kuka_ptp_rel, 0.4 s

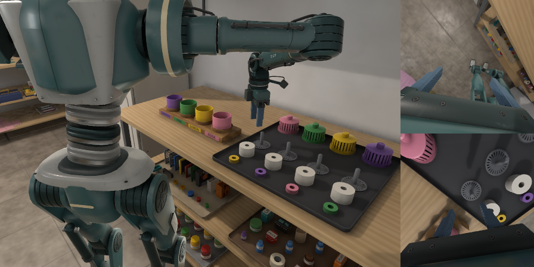R joints 80 88 -102 114 -100 70 -79, 335 -426 104, 0 -1 -100, -96 -28 0, 58. L joints -21 116 22 137 -74 72 -126, 302 284 257, 0 0 -100, 0 -100 0, 110. Torso joints 471. Base. Camera -576 -379 502, 88 16 -45, 16 -99 -2

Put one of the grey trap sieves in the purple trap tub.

R: PTP_REL {A1 -1.71, A2 1.83, A3 -0.86, A4 -1.80, A5 -0.44, A6 -2.65, A7 -3.21}
R: GRIP(32.7)
